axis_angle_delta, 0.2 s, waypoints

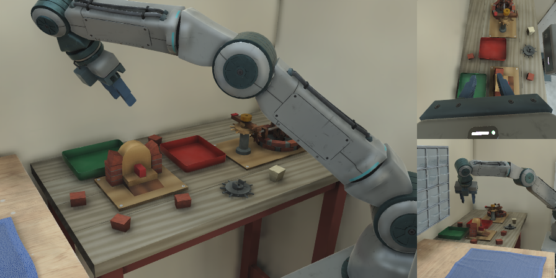R 553 330 189, 11 -56 -82, -98 -19 0, 47. Camera -276 634 497, 76 -49 -42, -52 -85 4

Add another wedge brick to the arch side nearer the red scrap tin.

position: 3.3 -3.7 -2.5; rotation: -0.34 -0.09 0.93 3.2
